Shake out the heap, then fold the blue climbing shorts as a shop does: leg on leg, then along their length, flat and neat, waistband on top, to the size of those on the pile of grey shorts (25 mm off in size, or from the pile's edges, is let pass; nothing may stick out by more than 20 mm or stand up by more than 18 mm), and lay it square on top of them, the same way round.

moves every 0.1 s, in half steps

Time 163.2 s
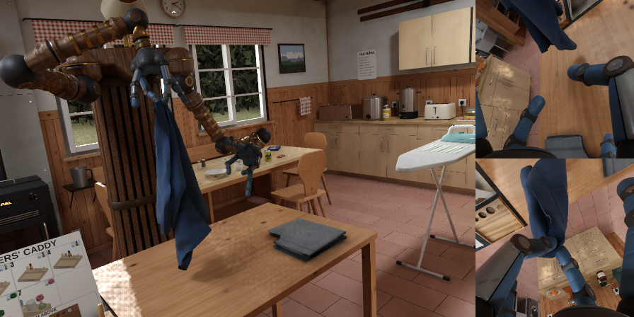C511 R439503548521597485581474447001t500491678i616500677m500512678r384500677e327467541 L494587614452541423415501553059t500540677i646500658m500462677r355500659e476578757

R501496503504524495500 L469498494498490499500r498500498e546450557
R503496504504522495500 L470498497497490501500e540454546
R504498502504524495500 L469498496497490501500e532462535
R502498501506524496500 L469498494497490501500e527468528
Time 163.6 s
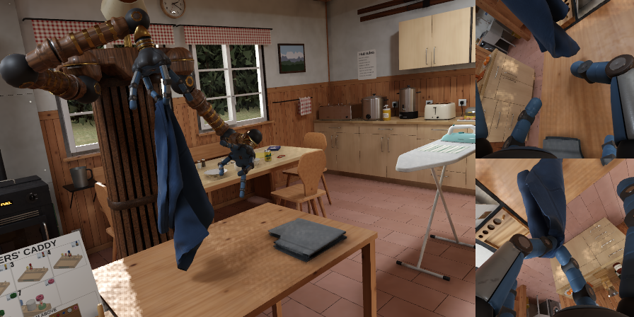C511 R440502548521597484569474432001t500491678i616500677m500512678r384500677e328467541 L488586613458540419411501546069t500545678i645500659m500456678r354500658e484568768

R500496500506524496500 L468498494497490501500e521474521
R500496500504522495500 L468496494498490499500e517480515
R501496503504522495500e506494501 L469496494498490499500e513484510
R501496503504524495500 L469498494497490501500e510488507
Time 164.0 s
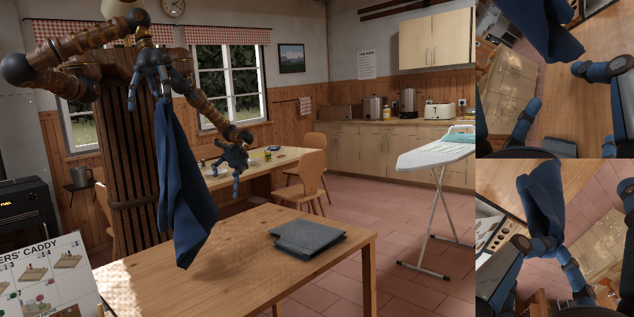C511 R441502548521597485555476420001t500491678i616500677m501512678r384500677e328466541 L481586611464539415408501539069t500545679i645500659m500456678r354500658e487563773

R501496503504524495500 L469498494499490502500e509490504
R503496504504522495500 L468498494500490500500e506494501
R504496502504522495500 L468498494498490499500e504496500
R502498501504524495500 L468498494498490499500e503498499
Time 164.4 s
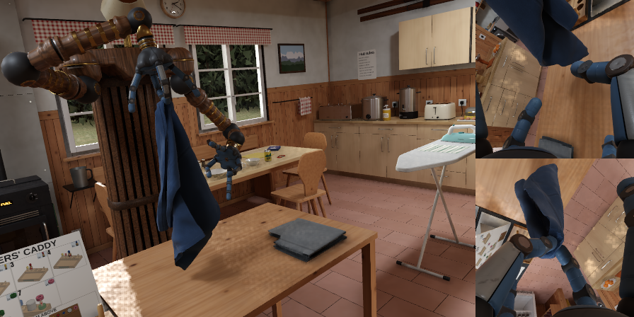C511 R442502548521597484538477411001t500491678i616500677m501512678r384500677e329466541 L475586609471538412405501532069t500545679i645500659m500456678r354500658e488561775

R502498501504524495500 L469498494498490499500e499502497
R501496503504522495500 L468496494497492501500e498504495
R501496503504524495500 L468498494499492502500e499506493
R502496501504524495500 L468498494500490500500e497506492
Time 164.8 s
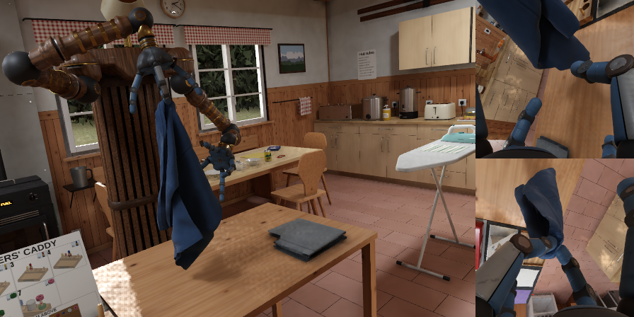C511 R443502548521596484520480404001t500491678i616500677m501511677r384500677e330465541 L469586607477537410403501525069t500545679i645500659m500456678r354500658e487562775

R502498501506522496500 L470498493498490499500e495510491
R500498500506522496500 L470498493498490499500e495510491
R501496503504524495500 L468498494498490499500e494512488
R501496503504524495500 L468498494498490499500e493514488
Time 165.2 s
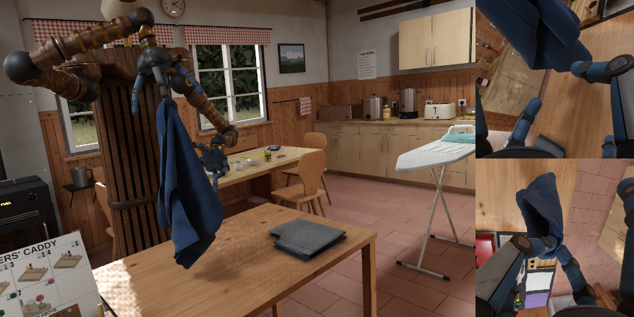C511 R444502548521597484502484401001t500491678i616500677m502511677r384500677e331465541 L463586605484536408402502518069t500545679i645500659m500456678r354500658e486564774

R501498503504524495500 L468498494499490502500e492516485
R502498501504524495500 L469496494499490502500e490516484
R502496501504522497500 L469498494498490499500e490516484
R501496503504522497500 L468498494498490499500e489518481
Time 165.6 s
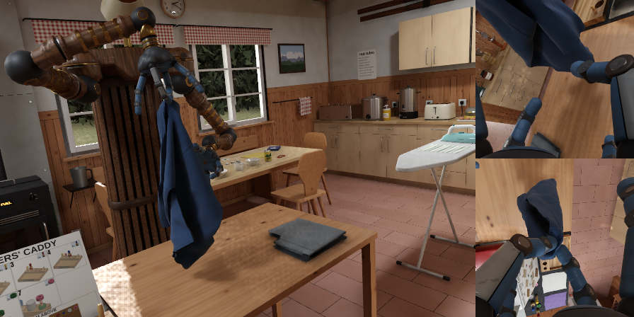C511 R445502547520597484484487402001t500491678i616500677m502511677r384500677e332465541 L456585603491535407400502510069t500545679i645500659m500456678r354500658e483567772

R503496504504524495500 L469498492498490499500e487520481
R503498504504524495500 L470498493498490499500e488520479
R504498502506522496500 L469498494500490500500e493516477
R502496501506522496500 L468498494500490500500e509510471
